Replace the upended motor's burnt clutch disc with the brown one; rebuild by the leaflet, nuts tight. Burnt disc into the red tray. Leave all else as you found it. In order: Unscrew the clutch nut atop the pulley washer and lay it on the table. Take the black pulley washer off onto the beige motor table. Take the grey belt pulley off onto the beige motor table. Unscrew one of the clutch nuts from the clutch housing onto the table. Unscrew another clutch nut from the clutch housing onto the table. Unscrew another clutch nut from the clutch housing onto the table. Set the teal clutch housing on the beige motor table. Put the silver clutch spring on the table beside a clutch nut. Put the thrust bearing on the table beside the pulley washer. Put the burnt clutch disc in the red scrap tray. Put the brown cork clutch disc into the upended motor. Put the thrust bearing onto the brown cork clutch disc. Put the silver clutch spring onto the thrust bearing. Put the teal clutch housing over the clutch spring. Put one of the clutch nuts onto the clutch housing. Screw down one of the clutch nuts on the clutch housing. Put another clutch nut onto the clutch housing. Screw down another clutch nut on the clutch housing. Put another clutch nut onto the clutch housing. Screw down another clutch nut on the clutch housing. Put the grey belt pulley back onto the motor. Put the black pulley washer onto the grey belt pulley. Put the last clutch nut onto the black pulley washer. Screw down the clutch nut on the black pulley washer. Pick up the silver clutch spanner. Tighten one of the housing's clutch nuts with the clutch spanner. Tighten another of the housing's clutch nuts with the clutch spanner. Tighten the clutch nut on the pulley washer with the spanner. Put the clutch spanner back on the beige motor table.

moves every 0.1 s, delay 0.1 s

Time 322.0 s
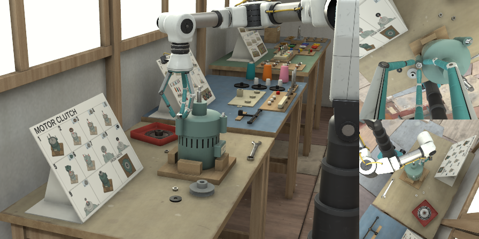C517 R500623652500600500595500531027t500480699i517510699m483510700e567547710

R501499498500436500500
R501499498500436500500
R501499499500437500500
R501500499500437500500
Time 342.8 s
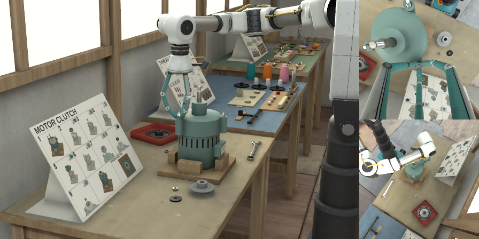C517 R500624652500600500450500413012t500488699i511507698m489507699e568553709

R501498498500485500500t500499500i501500500m500501500
R501498498500475500500t500499500i501501500m499501500
R501498499500459500500t500499500i502501500m499501500
R501499499500447500500t500498500i502501500m499501500
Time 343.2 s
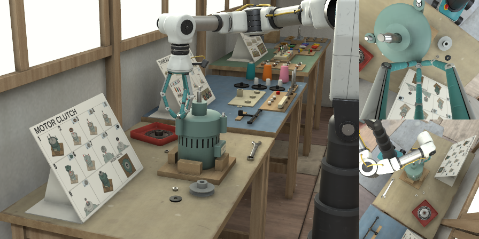C517 R500624652500600500470500405016t500485699i512507699m487507700e568553709

R500499499500440500500t500497500i503502500m498502500
R501499499500438500500t500497499m498502499e500492502
R501499499500437500500
R501499499500436501500t500499500i502501500m499501500
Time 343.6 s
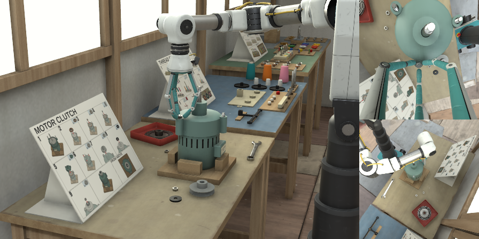C517 R500624652500600499541499409023t500482699i515509699m484509699e568551709

R501500499500436501500t500499501m499501501
R500499499500436501500i502500501
R501499499500437500500
R501499499501437500500
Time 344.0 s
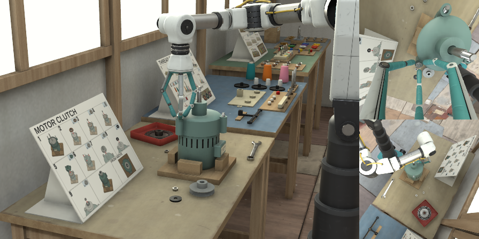C517 R500624652500600499593500464027t500480699i517510699m483510700e568549710

R501499499500437500500
R501499499500436500500
R500499499500436500500
R500499499500436501500
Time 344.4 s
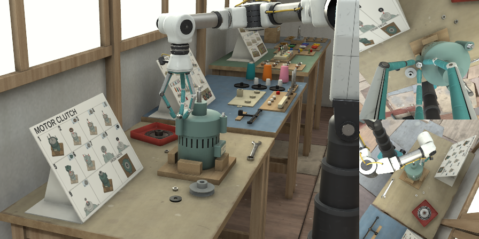C517 R500624652501600500592500540027t500480699i517510700m483510700e567548709

R500499498500436501500e500494501
R501499498500437500500
R501499499500437500500
R501499499500437500500
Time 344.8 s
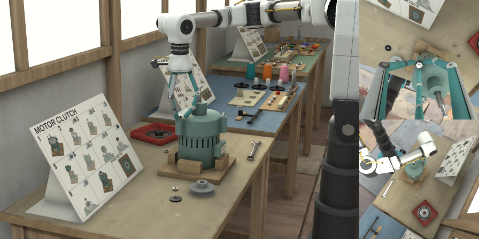C517 R500624652500600500545500589027t500480699i517510700m483510700e567546710

R501499499500436500500
R501499499500436500500
R501499498500436500500
R501499499500437500500
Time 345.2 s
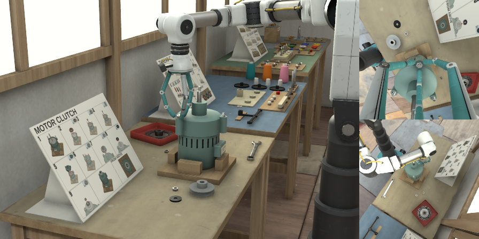C517 R500624652500600500470500595027t500480699i517510700m483510700e567545710

R501499499500437500500
R500499499500437500500
R500500498500436500500e500494501
R500500498500440500500
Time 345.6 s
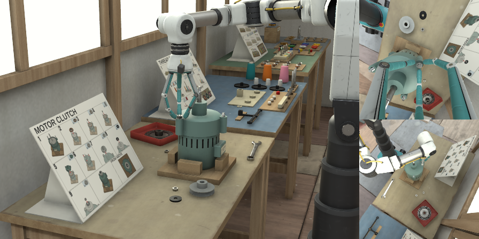C517 R500623652500600500407500538027t500480699i517510700m483510700e567545710

R501499499500458500500
R501499499500479500500
R501499499
hold
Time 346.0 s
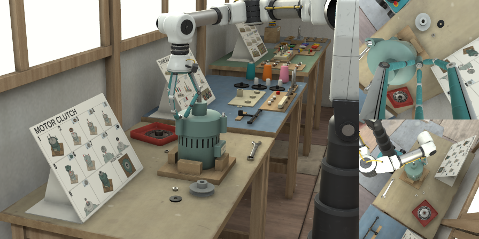C517 R500624652500600500400500492027t500480699i517510700m483510700e567543710

hold
R501499499500502500500t500503500i497499500m503498500
R501499499500506500500t500505500i495497500m505497500
R501499499500515500500t500505500m505497500
R501499499500526500500t500505500i495497500m505497500
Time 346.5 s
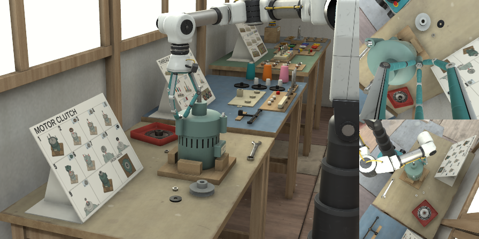C517 R500624652500600500400500494021t500483699i515508700m486509700e567543710

R501499499500541500500t500505500i495497500m505497500
R501499499501554500500t500501500i499500500m501499499
R501500498501562500500t500504498i493498497m506495497
R501500498500566500500t500508497i487494495m510491495
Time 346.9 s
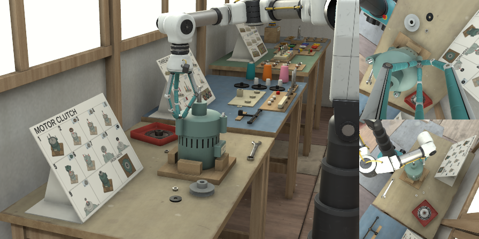C517 R500623652500600500407500537015t500487700i513506701m489508701e567544710

R500499499500566500500t500510496i483492493m514489494
R501499499500567500500
R501499499500566500500m514491494
R501499499501566500500i485493494
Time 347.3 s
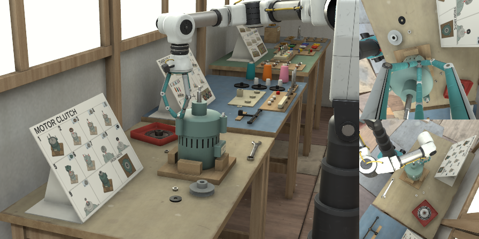C517 R500624652501600500463500593012t500488699i512506699m489507700e567545710

R501499499501566500500e502502501
R501499498500567500500
R501499498500567500500
R501498499500567500500
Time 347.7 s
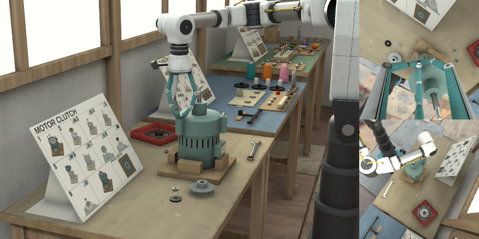C517 R500624652501600500542500591012t500488699i512505699m490507699e567547709

R501498499500566500500t500510497i484495494m513491495
R501498499501566500500
R501499499501566500500e501501501
R501499498501567500500
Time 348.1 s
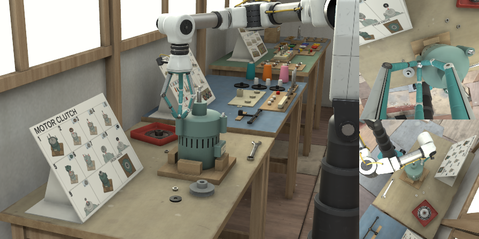C517 R499624652500600499595500531012t500487699i511505699m489506700e568548710

R502498498500567500500
R501498498500567500500
R501498498500566500500
R501499498500566500500
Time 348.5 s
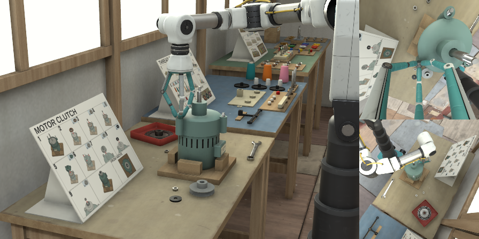C517 R499624652500600500588500452012t500487699i511506699m489506700e568549710

R501498498500566500500
R501498498500563500500
R501498498500544500500
hold
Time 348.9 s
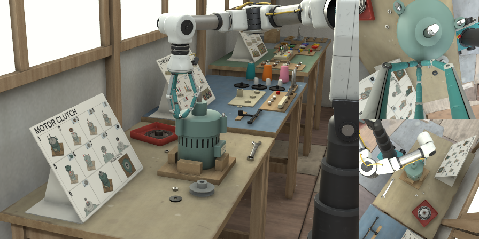C517 R500624652500600500526500404012t500487699i511506699m489506700e568551709

R501498498500507500500
hold
hold
Rt500508498i489495496m511494496
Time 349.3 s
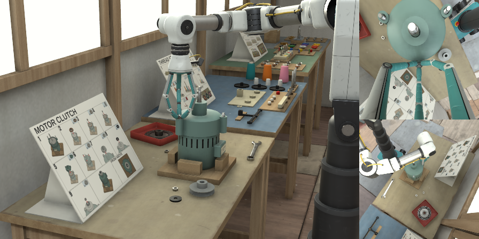C517 R500624652500600500507500400012t500487699i511506699m489506700e568552709

Rt500503499i496498499m504498499
Rt500499500i501500500m499500500
Rt500499500i501501500m499501500
Rt500499500i501502500m499501500
R501499499t500498500i502502500m498501500
Rt500495500i504503500m495503500
Rt500495500i504502500
Rt500498500
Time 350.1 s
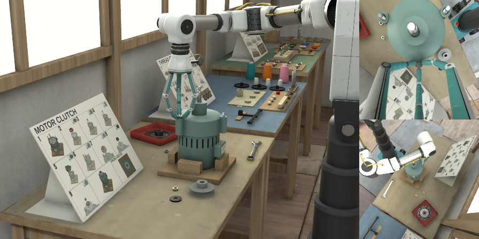C517 R500623652500600500507500400021t500483699i514508700m485508700e568552709

hold
hold
Rm500500499
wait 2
R501490499m501500500
R501479499
R500463501500498500500
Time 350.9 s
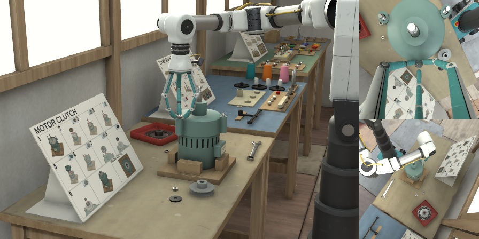C517 R500624652500600500507500400026t500481699i517509700m483510699e568552709

R501453505500495500500
R501451516501489500500e507475509
R502457528501484500500e512476512
R503471543500480500500
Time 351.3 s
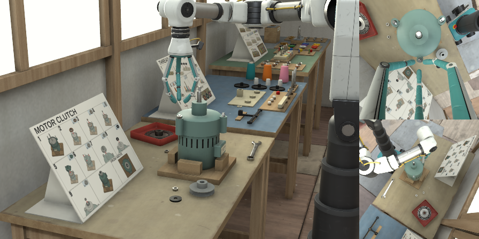C517 R500609654499600500513500401026t500481699i517509700m483510699e568545711

R504486554500478500500
R504502561500478500500
R503515562500478500500
R503526561501478500500
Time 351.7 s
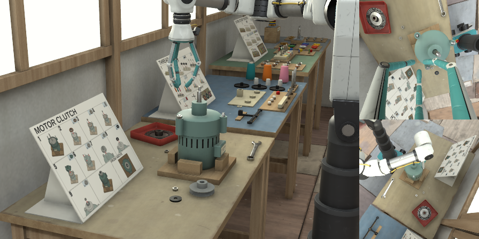C517 R501602672499600499538500407026t500481699i517509700m483510699e577541717

R503532558501478500500
R504539553501478500500
R503544548501478500500
R503550544501478500500
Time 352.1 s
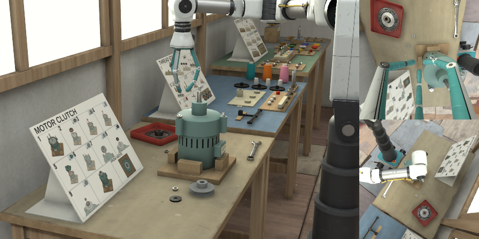C517 R502613693500600499561499421026t500481699i517509700m483510699e586544721

R502553539500478501500
R502557533500478501500
R503561526501478501500
R502564518501479501500
